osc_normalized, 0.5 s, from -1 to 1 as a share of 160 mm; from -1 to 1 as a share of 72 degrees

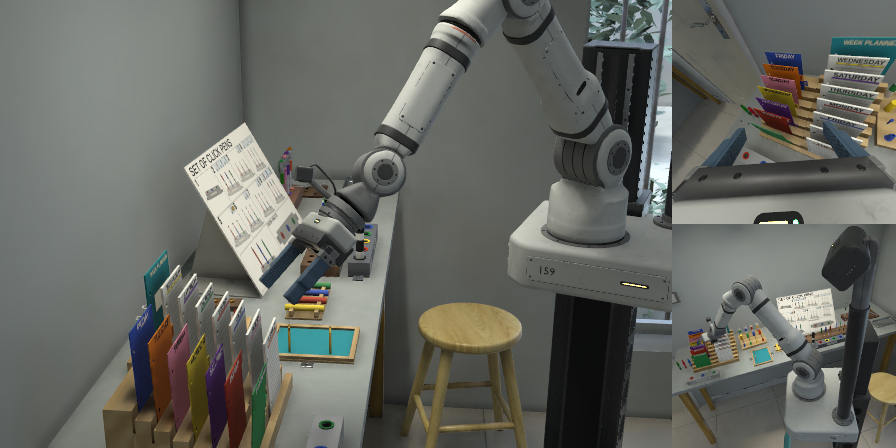R 672 -316 1026, 63 -41 -65, -66 -73 -17, 110. Base. Camera 1722 303 1531, -85 -43 -32, -45 89 0

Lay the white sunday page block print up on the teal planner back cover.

[-0.160, -0.107, -0.239, -0.183, -0.078, -0.211, -1.00, 0.000, 0.000, 0.000]
